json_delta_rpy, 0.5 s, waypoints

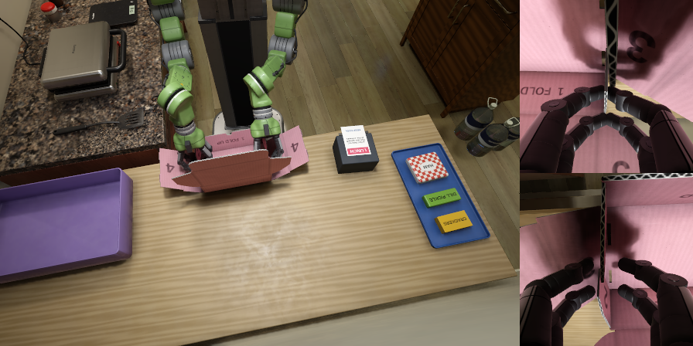R 537 -121 56, 27 3 -96, -13 99 0, 27, tips 19 -22 147, 18 22 146, -18 22 147, -18 -22 146. L 554 119 70, 69 9 -72, -14 99 0, 0, tips 18 5 145, 18 -7 145, -18 -4 144, -18 5 145. Base. Camera 987 109 897, -43 -3 -90, 3 100 -4

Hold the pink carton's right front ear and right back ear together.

{"right": {"position": {"x": 0.1, "y": -0.2, "z": 0.0}, "rotation": {"roll": -0.7, "pitch": 4.8, "yaw": 0.5}, "index": {"index_x": 0.0, "index_y": 0.3, "index_z": -0.5}, "middle": {"middle_x": 0.0, "middle_y": 0.3, "middle_z": 0.1}, "ring": {"ring_x": 0.0, "ring_y": -0.9, "ring_z": 0.6}}, "left": {"position": {"x": -1.4, "y": 0.5, "z": -5.9}, "rotation": {"roll": 0.1, "pitch": 0.9, "yaw": 0.0}, "thumb": {"thumb_x": 0.6, "thumb_y": -30.3, "thumb_z": -21.0}, "index": {"index_x": 0.0, "index_y": 43.0, "index_z": -34.8}, "middle": {"middle_x": 0.0, "middle_y": 40.6, "middle_z": -33.4}, "ring": {"ring_x": 0.0, "ring_y": -41.3, "ring_z": -33.8}}, "base": {"forward": 0.1, "left": 0.1, "turn_left": 0.0}}
